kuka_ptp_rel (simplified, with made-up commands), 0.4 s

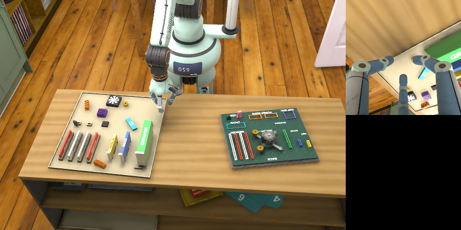R joints 10 26 108 2 41 52, 470 -82 130, 1 1 -100, 44 -90 0, 44, tips 0 -30 146, 26 15 147, -26 15 146. Torso joints 320. Base. Camera 1474 85 1176, -67 -9 -74, -8 100 -4

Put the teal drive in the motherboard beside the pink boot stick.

PTP_REL {A1 9.90, A2 4.63, A3 -7.54, A4 1.26, A5 3.30, A6 -15.37}
